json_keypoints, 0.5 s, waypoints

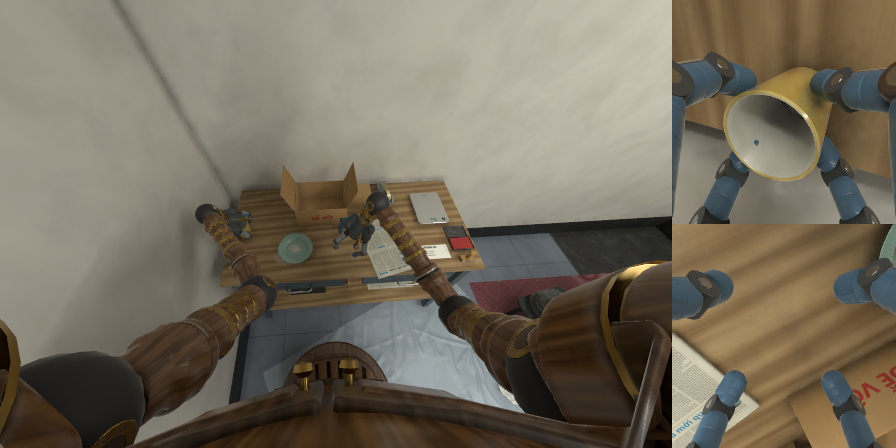R 611 -94 128, 2 33 -94, 90 41 16, 105, tips 0 -63 179, 62 0 179, 0 62 179, -62 0 179. L 770 422 62, 40 -8 -91, -66 -72 -22, 62, tips 0 40 178, 42 1 179, -1 -41 178, -42 1 178. Camera 110 -5 995, 57 -4 -82, -7 -100 0
{"right": {"points": [608.6, -133.0, 241.6, 555.3, -119.4, 118.0, 667.1, -68.2, 138.3], "thumb": [0.0, -62.6, 179.3], "index": [61.6, 0.0, 179.0], "middle": [0.0, 61.6, 179.0], "ring": [-61.6, 0.0, 179.0]}, "left": {"points": [722.7, 431.5, 171.3, 743.4, 392.4, 52.4, 797.5, 451.0, 70.8], "thumb": [0.0, 40.2, 177.7], "index": [42.3, 1.1, 178.5], "middle": [-0.7, -41.3, 178.1], "ring": [-42.2, 0.8, 178.4]}}

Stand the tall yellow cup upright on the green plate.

{"right": {"points": [610.3, -132.0, 241.0, 564.7, -111.0, 119.9, 661.6, -71.7, 136.4], "thumb": [0.0, -51.2, 179.3], "index": [50.9, 0.0, 179.0], "middle": [0.0, 51.0, 179.0], "ring": [-51.0, 0.0, 179.0]}, "left": {"points": [722.1, 431.0, 186.3, 747.9, 397.5, 69.3, 791.6, 444.8, 84.0], "thumb": [0.0, 36.6, 175.9], "index": [31.6, 0.0, 174.5], "middle": [-0.3, -32.7, 175.4], "ring": [-31.9, 0.3, 174.9]}}
